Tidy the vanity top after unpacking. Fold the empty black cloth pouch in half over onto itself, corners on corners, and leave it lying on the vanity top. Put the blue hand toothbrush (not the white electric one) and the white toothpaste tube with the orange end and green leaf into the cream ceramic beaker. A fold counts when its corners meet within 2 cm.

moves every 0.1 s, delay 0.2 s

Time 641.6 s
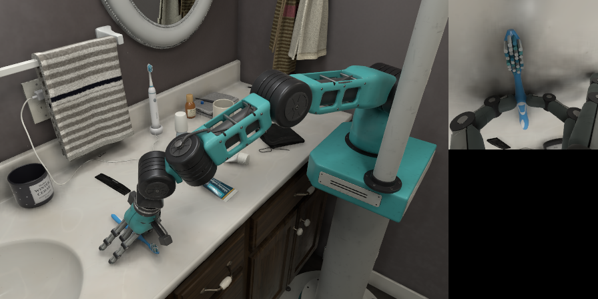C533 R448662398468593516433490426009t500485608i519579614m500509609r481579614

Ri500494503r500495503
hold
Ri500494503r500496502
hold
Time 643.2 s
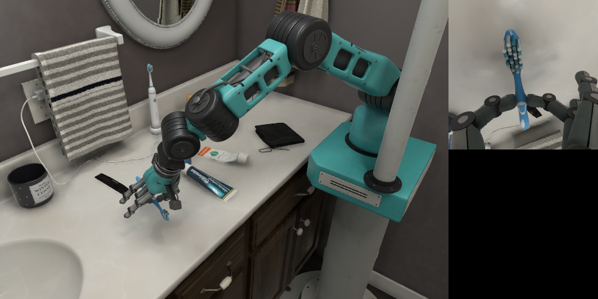C533 R458642412463591519416476452009t500485608i519566621m500509609r481566621

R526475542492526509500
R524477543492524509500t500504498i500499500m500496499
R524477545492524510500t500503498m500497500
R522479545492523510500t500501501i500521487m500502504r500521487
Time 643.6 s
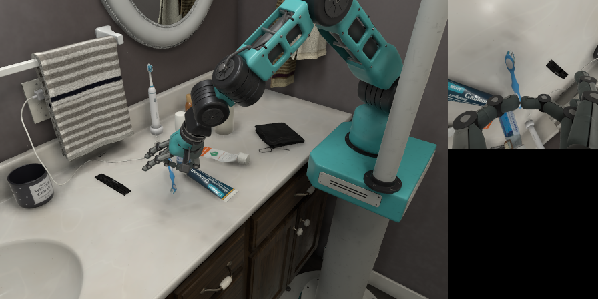C533 R470630429458588524409459491000t500489607i519566622m500503605r481566621

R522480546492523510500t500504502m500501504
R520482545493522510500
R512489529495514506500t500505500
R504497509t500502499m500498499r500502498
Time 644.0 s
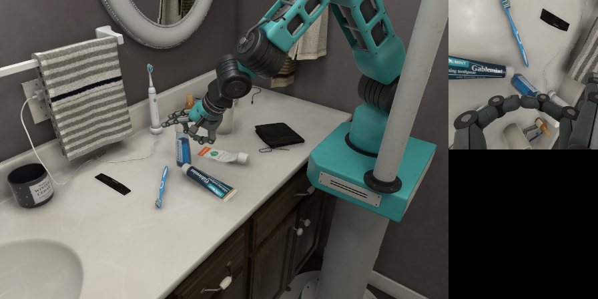C533 R479621449454584529420446528000t500490607i519579614m500503608r481580614

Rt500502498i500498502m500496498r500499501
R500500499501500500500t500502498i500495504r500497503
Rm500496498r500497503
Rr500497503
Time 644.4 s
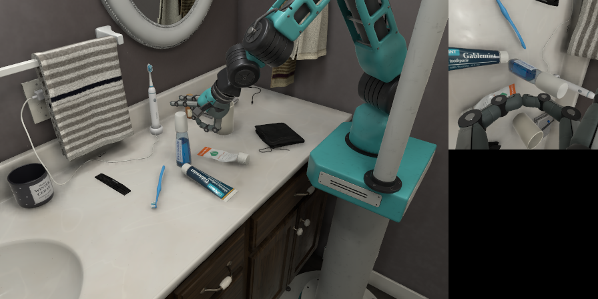C533 R483618457453583531427444540000t500492609i519586609m500504609r481585609

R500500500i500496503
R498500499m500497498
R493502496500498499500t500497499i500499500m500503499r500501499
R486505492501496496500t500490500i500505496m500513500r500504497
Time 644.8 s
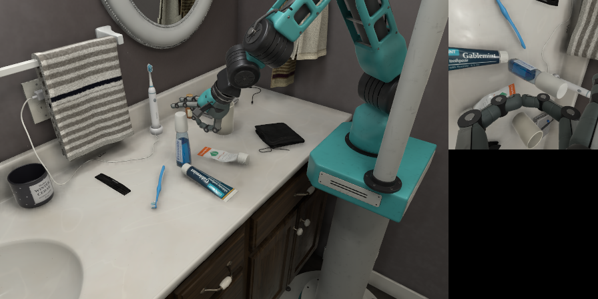C533 R482618457453582531428443540000t500492608i519580613m500503609r481582613

R477509486503492492500t500486500i500508494m500517500r500505496
R469515481505487488500t500488501i500506496
R466520480506483485500i500503497
R466526480507481483500t500496500i500501499
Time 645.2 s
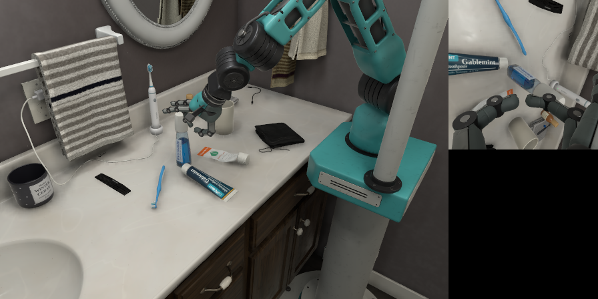C533 R476620453456585530422448533012t500486608i519583611m500512609r481584610

R469531482507480483500
R473535484507480483500t500499499
R478537487507482484500
R483536489506485486500
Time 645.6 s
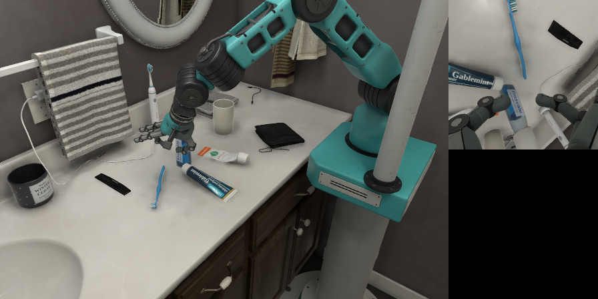C533 R462631444470591529406467505027t500478608i519586609m500520609r481586609

R489527493504489491500
R494516497502493495500
R497507499
hold
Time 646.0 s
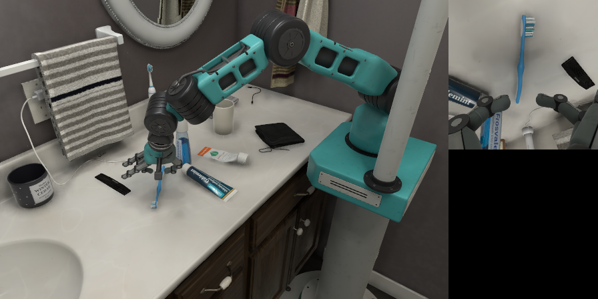C533 R455646440483593532403488481028t500478607i519586608m500520609r481586609

hold
hold
R500504502
R499509505500501500500
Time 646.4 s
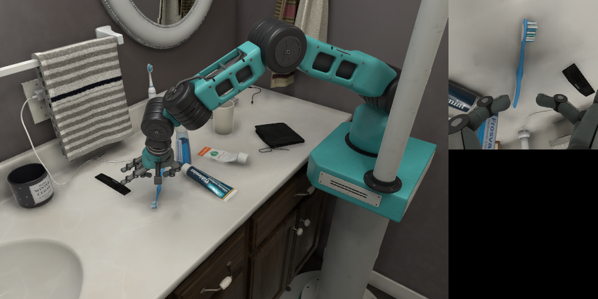C533 R455648439483593532403490479028t500478607i519586608m500520609r481586609

R498515507
R498518508500501500500
R499519506
R500518502
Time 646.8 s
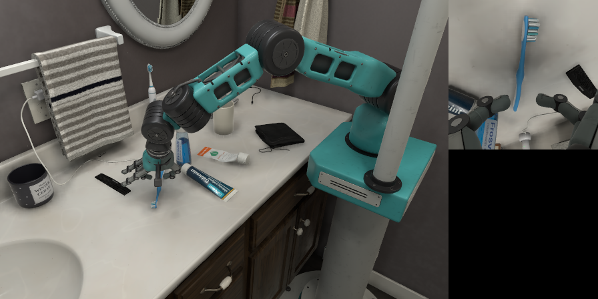C533 R454652441484593532403490479028t500478607i519586608m500520609r481586609

R500515500
R500512500
R500508500
R500504500
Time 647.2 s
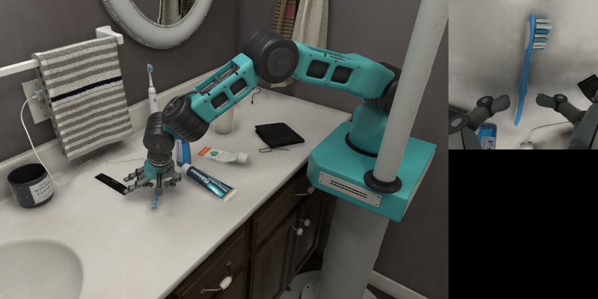C533 R454659443484593532403490480028t500478607i519586608m500520609r481586609

R499502500
hold
R500500500
hold
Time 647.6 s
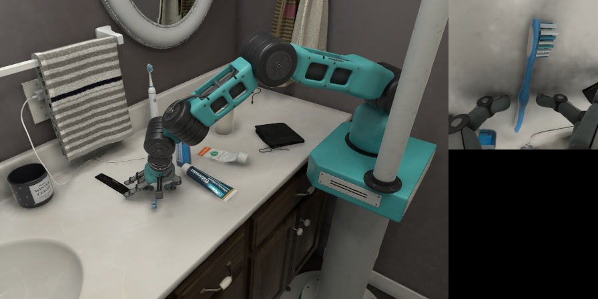C533 R454662443484593532403490480028t500478607i519586608m500520609r481586609

Rt500502500m500499500
R500501500t500505500m500495500
R500502500
R500502500m500495500
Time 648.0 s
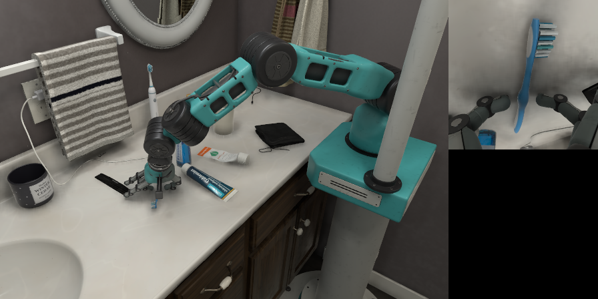C533 R454662443484593532403490480027t500478607i519586608m500520609r481586609

Rt500503501m500495500
Rm500495500
Rt500502501m500495500
Rt500503500m500495500
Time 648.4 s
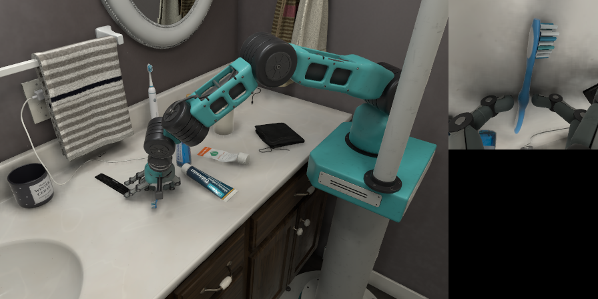C533 R454662443484593532403490480018t500482607i519586608m500515609r481586609

Rt500504500m500495500
Rm500495500
Rt500499500m500499499
Rt500501499i500498502m500496497r500499501
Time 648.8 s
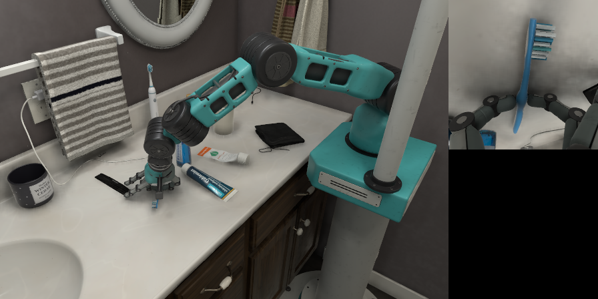C533 R454662443484593532403490480010t500485607i519586608m500510609r481586609

Rt500502499i500495504m500495497r500496503
Rm500494497r500494505
R500499500t500503499i500495504m500494497
R500496500t500504499i500495504m500493497r500495504
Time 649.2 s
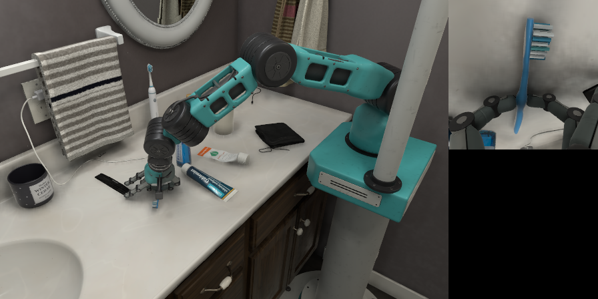C533 R454662443484593532403490480009t500485607i519585610m500509609r481585610

R500487499i500495504m500494498r500495504
R499476499t500503500i500494504m500497499r500494504
R498463499t500502500r500497502
R498454500i500498501r500501499
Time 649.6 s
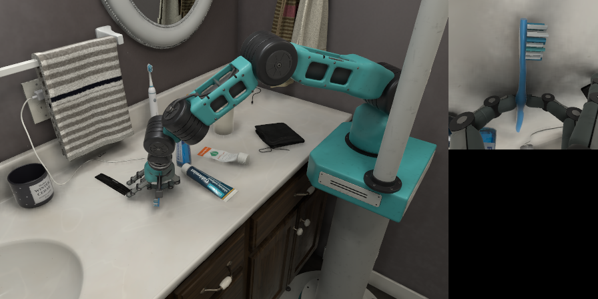C533 R454659443484593532403490480008t500485607i519579614m500508609r481579615

R500447502500501500500t500502499i500499501r500501499
R501446505
R503446509499503502500
R504447513498505504500i500501499r500499501
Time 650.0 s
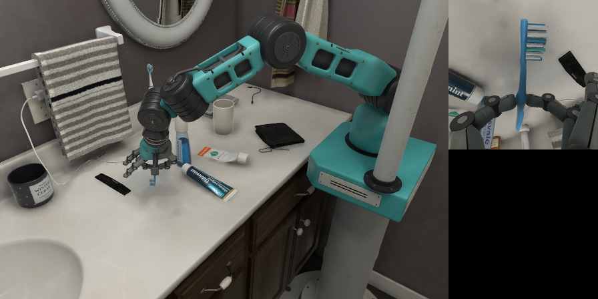C533 R453641443484593532402490480008t500485608i519575617m500508609r481577616

R506449517497509506500
R509450521496513508500
R512454526495515511500r500501499
R513458531494517512500
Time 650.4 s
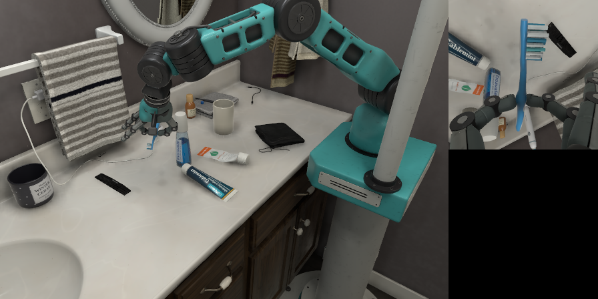C533 R455617448481593530402484489008t500485608i519575617m500508609r481576616

R515461536493519513500
R517466538492519513500r500499500
R519470541491520514500
R520475545490521514500
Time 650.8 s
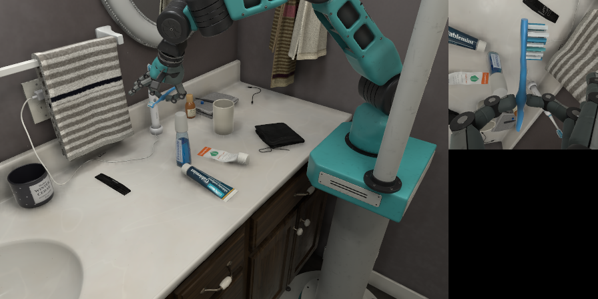C533 R460598461472592528407467516008t500485608i519576616m500508609r481577616

R521481547490521515500
R522486548489521515500
R521491547488521515500
R521495548488522515500
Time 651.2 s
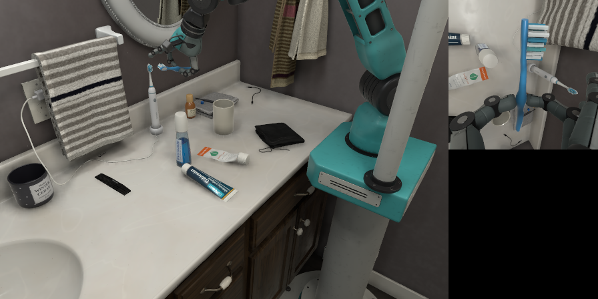C533 R468587480460588525426453548008t500485608i519576616m500508609r481575616

R520500545488522515500
R520504544488521516500
R519508542487521516500
R517510540487521516500
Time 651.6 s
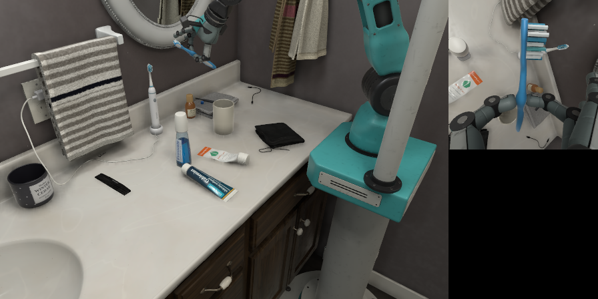C533 R477585501449582525458451576008t500485608i519576616m500508609r481575616

R516514537487521516500
R515516534486520516500
R513519530486519517500
R512522528486519517500
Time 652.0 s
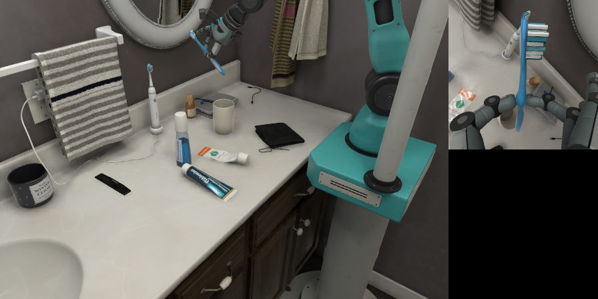C533 R485589519438573527496463593008t500485608i519576616m500508609r481575616

R510523523487518516500
R508522519488517515500
R505517513491513512500
R503512508494508508500
